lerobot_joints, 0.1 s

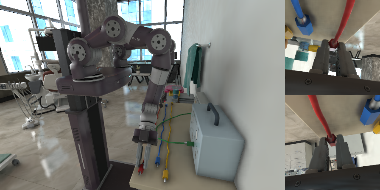R joints -8 62 32 100 83 -46 20, 322 -314 30, 0 -72 -69, 100 1 0, 18. L joints -5 69 22 107 79 -49 24, 319 330 30, 0 74 -67, -100 -1 -1, 18. Torso joints 806. Base. Camera 427 -664 428, -25 91 -33, 97 25 -3
{"right_j1.pos": -8.0, "right_j2.pos": 62.4, "right_j3.pos": 31.9, "right_j4.pos": 100.4, "right_j5.pos": 83.4, "right_j6.pos": -46.2, "right_j7.pos": 20.2, "right_grip.pos": 19, "left_j1.pos": -5.2, "left_j2.pos": 68.8, "left_j3.pos": 21.6, "left_j4.pos": 107.1, "left_j5.pos": 79.3, "left_j6.pos": -48.5, "left_j7.pos": 24.3, "left_grip.pos": 19, "t1.pos": 805.6, "forward.pos": 0.0, "left.pos": 0.0, "turn_left.pos": 0.0}

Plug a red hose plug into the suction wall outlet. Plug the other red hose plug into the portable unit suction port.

{"right_j1.pos": -8.8, "right_j2.pos": 55.9, "right_j3.pos": 33.4, "right_j4.pos": 106.1, "right_j5.pos": 80.2, "right_j6.pos": -47.6, "right_j7.pos": 21.2, "right_grip.pos": 0, "left_j1.pos": -5.3, "left_j2.pos": 62.6, "left_j3.pos": 22.9, "left_j4.pos": 112.9, "left_j5.pos": 76.1, "left_j6.pos": -49.5, "left_j7.pos": 24.9, "left_grip.pos": 0, "t1.pos": 805.8, "forward.pos": 0.0, "left.pos": 0.0, "turn_left.pos": 0.0}
